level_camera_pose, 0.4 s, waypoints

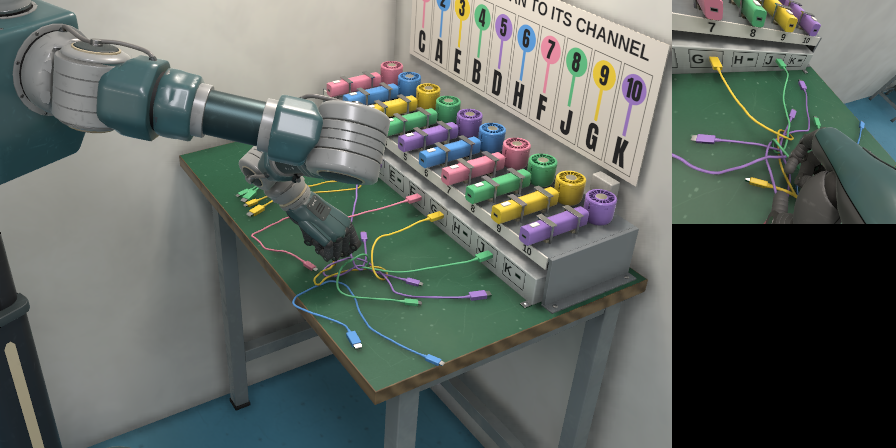R -9 852 1201, 2 98 22, 92 7 -38, 11, tips 17 28 106, 17 66 108, 7 43 74, -10 40 66, -22 39 60. Base. Camera 892, 0 55 83, 100 0 0
R498713550502598522592507462011t500500500i500500500m500500500r500500500l500500500 B500500500

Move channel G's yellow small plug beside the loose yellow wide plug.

R498714551501598521593507464011t500501500l501500499
